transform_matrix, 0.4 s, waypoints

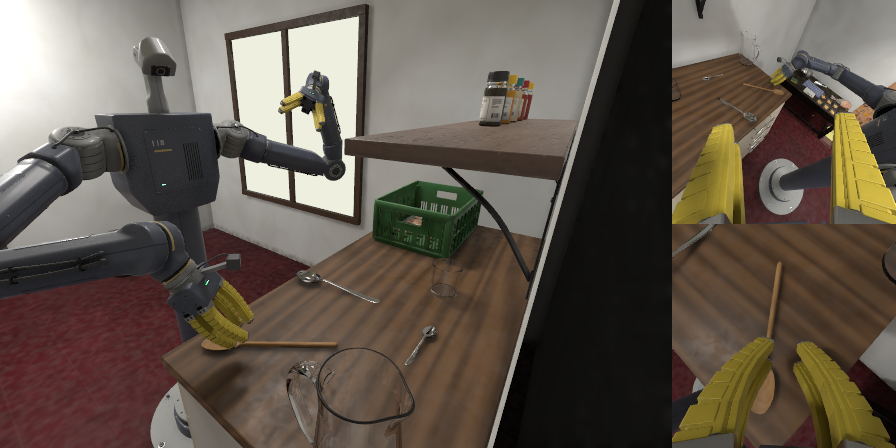R 653 -198 74, 37 41 -83, 64 -77 -9, 27. L 342 315 457, 39 -80 -45, -69 -58 43, 110. Camera 1106 -471 502, -57 73 -37, 79 62 0
right matrix: 0.674 0.637 0.373 0.653 0.499 -0.765 0.406 -0.198 0.545 -0.088 -0.834 0.074; gripper: 0.027
left matrix: 0.606 -0.695 0.388 0.342 -0.150 -0.578 -0.802 0.315 0.781 0.428 -0.455 0.457; gripper: 0.110

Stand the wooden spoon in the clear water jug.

right matrix: 0.782 0.622 0.040 0.756 0.617 -0.782 0.095 -0.100 0.090 -0.050 -0.995 0.044; gripper: 0.026
left matrix: 0.605 -0.695 0.388 0.343 -0.149 -0.577 -0.803 0.315 0.782 0.428 -0.453 0.457
